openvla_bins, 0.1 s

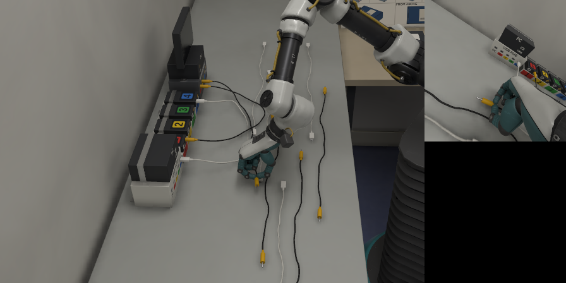R 112 99 1394, 6 86 50, -99 -2 16, 0, tips 16 35 107, 19 49 108, 7 43 68, -10 41 61, -22 40 55. Base. Camera 1815, -8 -78 -62

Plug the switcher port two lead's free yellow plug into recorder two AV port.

129 125 127 128 129 130 1 128 129 128 128 128 128 128 128 128 128 128 128 128 128 128 128 128 128
